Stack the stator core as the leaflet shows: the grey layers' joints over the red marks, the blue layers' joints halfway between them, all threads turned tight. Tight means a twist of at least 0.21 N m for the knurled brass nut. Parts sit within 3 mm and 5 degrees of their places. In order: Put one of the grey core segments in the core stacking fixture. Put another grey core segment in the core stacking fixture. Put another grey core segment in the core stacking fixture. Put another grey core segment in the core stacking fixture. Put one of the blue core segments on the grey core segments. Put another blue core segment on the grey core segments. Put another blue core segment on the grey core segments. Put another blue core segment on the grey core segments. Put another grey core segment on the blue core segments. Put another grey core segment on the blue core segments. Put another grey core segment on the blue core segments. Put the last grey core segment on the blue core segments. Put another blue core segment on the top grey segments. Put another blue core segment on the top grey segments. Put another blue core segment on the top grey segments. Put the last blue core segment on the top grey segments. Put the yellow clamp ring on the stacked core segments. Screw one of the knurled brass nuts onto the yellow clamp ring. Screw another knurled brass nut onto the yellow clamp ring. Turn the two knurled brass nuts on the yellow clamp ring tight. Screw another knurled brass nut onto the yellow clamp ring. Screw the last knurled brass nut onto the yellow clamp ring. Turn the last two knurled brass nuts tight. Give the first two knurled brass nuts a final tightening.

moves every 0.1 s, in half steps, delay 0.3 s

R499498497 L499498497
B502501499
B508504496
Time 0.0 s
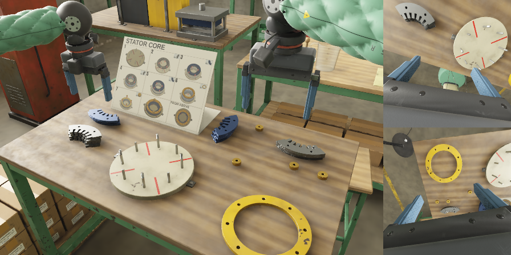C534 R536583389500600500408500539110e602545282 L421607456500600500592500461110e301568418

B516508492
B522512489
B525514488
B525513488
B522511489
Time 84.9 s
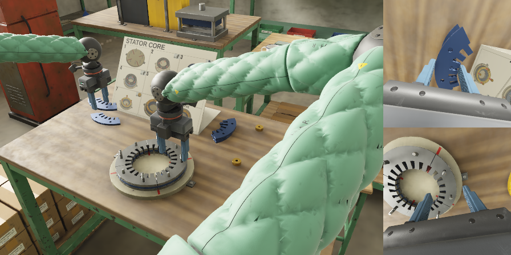C534 R480644433500600500586500450067e568544354 L406646516500600500554500584049e307563440

R564498581500498500500 L566494430500584500500e533504516
R570496587 L576492417500600500500e536504517
R570496587503498499500 L580492410500608500500e544506520
R571496590503496499500 L586494406500614500500e553508524
R569500589 L586496408500614500500e557506524
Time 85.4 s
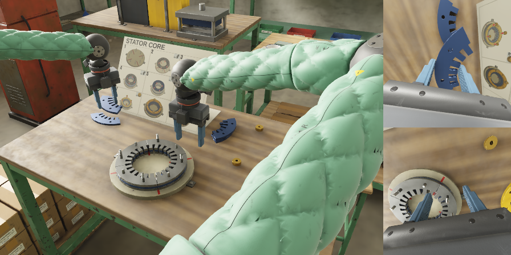C534 R493644450500600499587500451067e569547355 L417643504500600500589500545049e309560440

R572508593 L588496408500616500500e565504525
R568518591502498501500 L584498411500612500500e564508524
R566532586502496501500 L582500412500608500500e570508525
R561544577 L571504421500596500500e564512522
R548544561 L556506437500576500500e557514519
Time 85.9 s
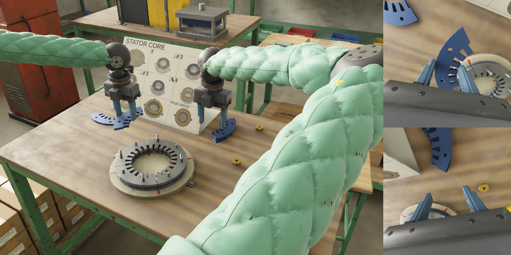C534 R511645474500600499588500453067e565554362 L439643481500600500585500447049e319560444

R534538544 L541506452498556499500e548514515
R519526523 L523502471500534500500
R509512510 L511498485500516500500
R504500502501498498500 L505494493
R501498498501498498500
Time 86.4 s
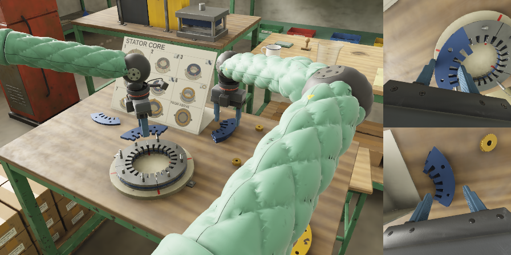C534 R524655490499600499589500454067e557566371 L454645466500600500533500405049e331561448

hold
hold
hold
L499496497
R500504500500504500500 L499500497
R499512502500508500500 L499508497
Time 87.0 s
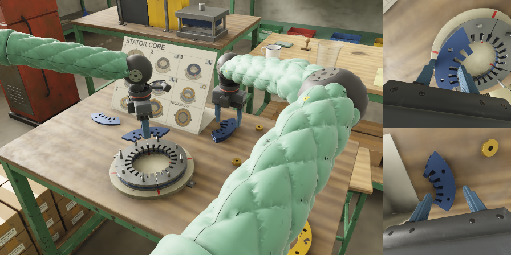C534 R525657492500600499589500455067e556568372 L455645464500600500526499403049e332561448

R498524504502510501500 L501520498
R500530504502510501500 L501532498
R499526502 L502536496502500501500
R500516500 L499534497
R499504497501502498500 L499520497
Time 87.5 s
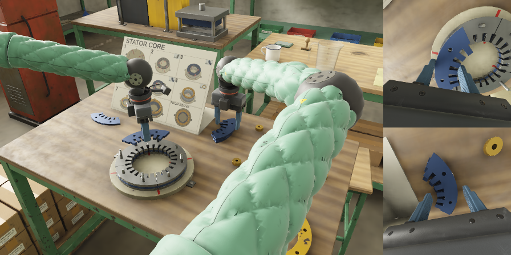C534 R525661493500600500587500450067e555570373 L455649464500600500526499403049e333562449

R500498496 L499508497
hold
hold
hold
R501496498500500500473
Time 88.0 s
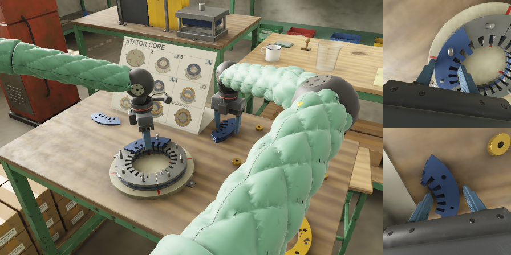C534 R524664494500600500585500448067e554572374 L455656464500600500526500403049e334566449

hold
hold
R500496496
hold
hold
hold
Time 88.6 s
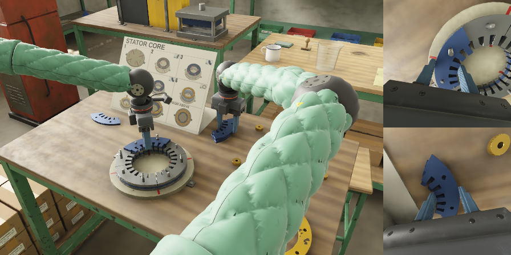C534 R524664494500600500585500448050e554572374 L455656464500600500526500403049e334566449

L501494498
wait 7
L502496496500500500517
hold
hold
hold
R501494498 L499496497
R501486498 L499486497
R502468496502500501500 L499470497
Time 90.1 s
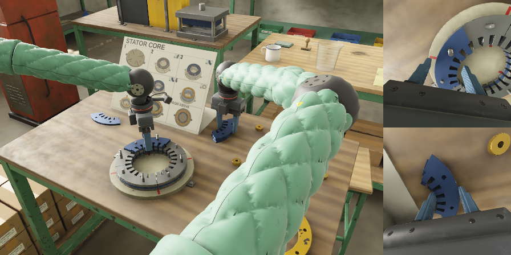C534 R524664494500600500585500448050e554572374 L455656464500600500526500403066e334566450

R502434496 L500444496
R500408496 L499430497500498500500
R499400493 L495442502500492500500e507482499
R495418487500502500500 L487472512500482500500
R482450475499506502500 L473490528500462500500
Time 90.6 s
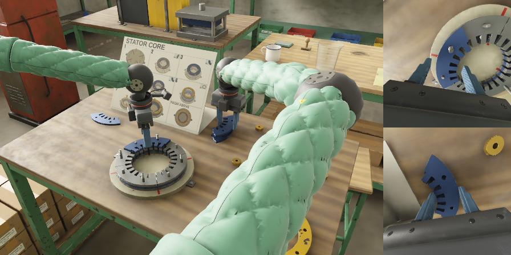C534 R524659494500600500585500448050e555569373 L455651464500600500526500403066e332565449

R466478458499514502500 L458498545500442500500
R445494430500522500500 L443498561500422500500e473506493
R429492406500528500500 L430496571500408500500e465504490
R413492386500532500500e519468475 L424494575500398500500e468504489
R407492379499534502500e512466477 L424496575500398500500e471508492
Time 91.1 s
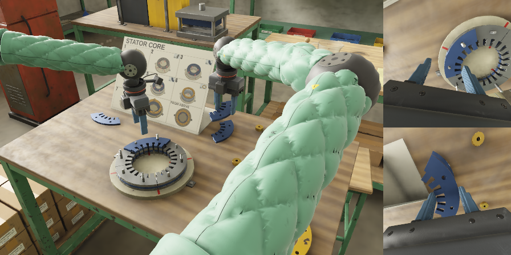C534 R520643489500600500583501444050e558559369 L450643470500600500550500413066e327562447

R400496374499536502500 L424496579499394502500e477508493
R402496375497538501500 L424500579499396502500e481510494
R400498374497538501500 L423508581502394501500e483514495
R400498374499538502500 L424518579502396501500e489522500
R407502379500536500500 L428532574502402501500e495524502
